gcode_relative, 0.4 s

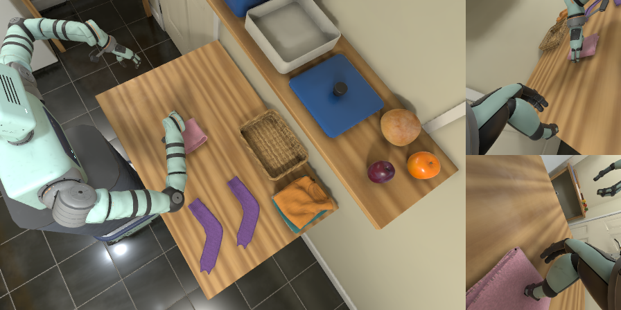R 491 -9 30, 32 -12 -94, 6 99 -11, 54, tips 12 6 104, 18 72 105, 3 72 105. L 424 276 161, 0 0 -100, -86 51 0, 34, tips 12 -16 104, 18 -63 105, 3 -63 105. Base. Camera 327 -541 1221, 23 22 -95, 84 -54 8

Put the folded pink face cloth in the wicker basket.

T1 G91 G1 X0.6 Y-0.1 Z-6.8 A0.0 B0.0 C0.0 S54.6
T2 G91 G1 X0.0 Y0.0 Z0.0 A0.0 B0.0 C0.0 S34.4
